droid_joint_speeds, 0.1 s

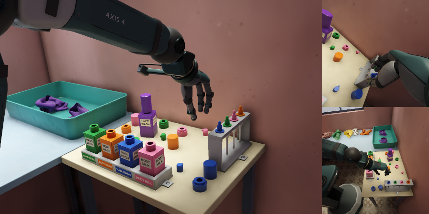R joints 1 9 105 23 -2, 622 2 974, 9 -2 -100, 100 1 9, 30, tips 16 24 124, 24 69 126, 6 69 125. Torso joints 469. Base. Camera 7 -395 1269, 71 61 -35, 63 -78 -7

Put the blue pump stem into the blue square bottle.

[0.14, 0.35, -0.27, -0.19, -0.04, 0.68, 0.000, 0.000, 0.000, 0.000, 0.000, 0.000, 0.000, 0.000, 0.000, 0.000, 0.000, 0.000, 0.00]
